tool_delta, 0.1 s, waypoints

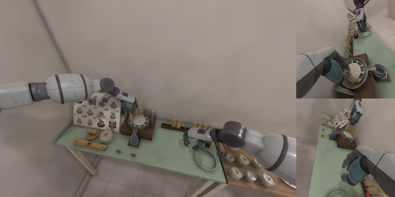R 258 613 325, 0 100 1, -71 0 70, 20, tips 21 38 153, 34 78 155, 9 78 155. L -126 544 545, 4 100 2, -99 4 -16, 2, tips 21 -45 153, 34 -67 155, 8 -69 154. Base. Head 6 38. Camera 746, 0 62 79, 100 0 0

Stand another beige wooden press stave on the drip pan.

R500500500500500499499t500500500i500500500m500500500 L500500510500501501498t502481494i497510496m500509496 B500500500 E498501
